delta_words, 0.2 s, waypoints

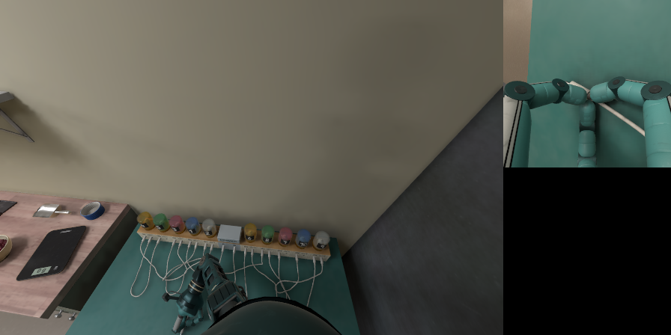R -263 905 74, -28 81 -51, 37 58 72, 6, tips 0 -10 136, 11 6 137, -10 6 136. Base. Head 17 43. Camera 912, 0 68 73, 100 0 0

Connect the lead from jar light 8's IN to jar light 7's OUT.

R right 1 up 1 near 3 tipaway 0 close 6t500501499i497498496m503498498 B500500500 E499500
